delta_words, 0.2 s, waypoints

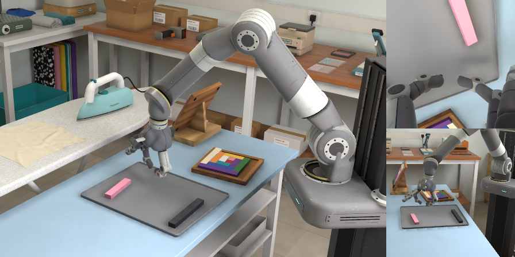R -92 856 1656, -7 99 12, -57 -14 81, 25, tips 0 -25 158, 30 121 160, 0 23 160, -30 125 157. Base. Camera 1698, 2 39 92, 100 -5 0

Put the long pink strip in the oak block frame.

R left 59 down 5 near 25 tipnear 1 ccw 15 close 1t500501500i500505496m500500500r500499500 B500500500
